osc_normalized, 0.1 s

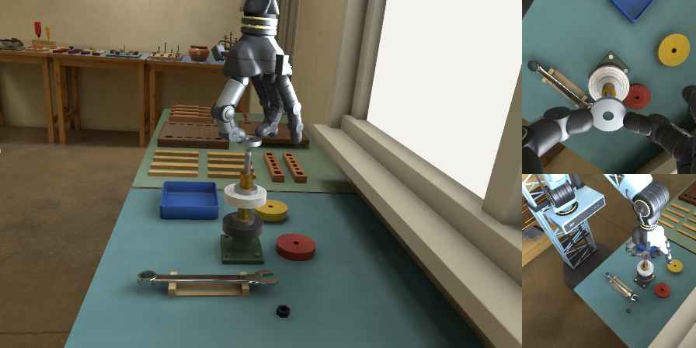R 701 0 234, -1 0 -100, 77 64 0, 32, tips 0 -29 159, 30 95 176, 0 26 160, -30 95 176. Camera 617 -749 441, 14 93 -34, 99 -12 8

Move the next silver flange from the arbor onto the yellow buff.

[0.015, 0.030, 0.036, 0.000, 0.000, 0.000, 0.77, 0.000, 0.000, 0.000, 0.000, 0.000, 0.000, 0.000, 0.000, 0.000, 0.000, 0.000, 0.000]
